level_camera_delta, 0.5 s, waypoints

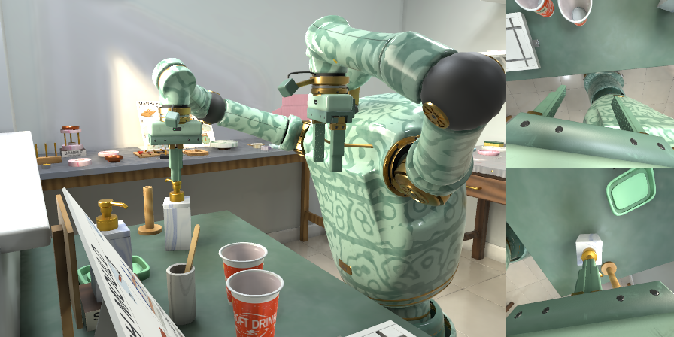R -172 204 907, -2 100 0, -94 -2 -34, 0. L 137 142 760, 0 100 0, -17 0 99, 84. Base. Camera 1171, 0 20 98, 100 0 0

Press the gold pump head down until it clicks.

R500447500501500499571 L499500500500500500500 B500500500
